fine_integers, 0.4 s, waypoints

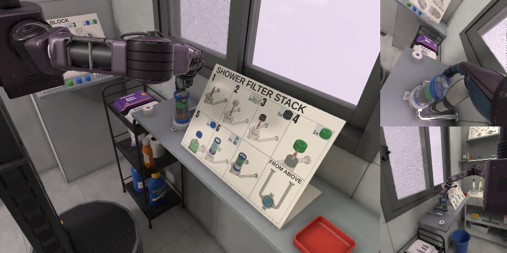R 456 -207 137, 0 -1 -100, 43 90 -1, 67, tips 13 -1 105, 20 79 106, 5 79 106, -8 34 51, -18 33 46. Base. Camera -27 -880 587, 50 64 -58, 79 -61 -1
45556,-20701,13664,-6972,-30619,121,6689,1306,-81,10462,2000,7859,10562,536,7878,10553,-835,3414,5091,-1825,3318,4631,0,0,0

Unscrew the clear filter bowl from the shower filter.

45494,-20593,13767,-16275,-26816,60,6617,1312,-22,10464,2000,7916,10558,554,7904,10553,-836,3501,5382,-1787,3294,4779,-2,0,-4
